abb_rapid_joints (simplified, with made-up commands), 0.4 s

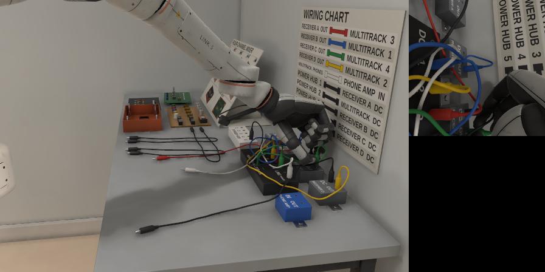R joints -55 73 54 -89 30 41, 661 629 48, 57 -28 -77, 48 88 3, 0, tips 23 54 154, 26 80 157, 9 62 97, -14 59 86, -30 57 77. Torso joints 589. Base. Camera 570 -259 422, -20 92 -34, 98 21 0
MoveAbsJ [-54.8,72.8,54.1,-88.7,29.9,40.9], v10, fine, tool0;
g_MoveTo 0.0;
Set_thumb [23.0,53.5,154.0];
Set_index [26.2,80.1,156.8];
Set_middle [9.2,61.9,96.7];
Set_ring [-14.2,59.3,85.6];
Set_little [-30.5,57.0,77.5];
Set_torso [589.5];
Set_base [0.0,0.0,0.0];

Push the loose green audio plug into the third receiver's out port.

MoveAbsJ [-54.8,72.8,54.1,-88.5,30.0,40.7], v10, fine, tool0;
g_MoveTo 6.7;
Set_thumb [24.9,46.3,154.8];
Set_index [25.2,86.1,155.8];
Set_middle [8.3,62.2,108.7];
Set_ring [-14.2,58.2,92.1];
Set_little [-30.3,55.3,84.6];
Set_base [0.1,-0.1,0.0];
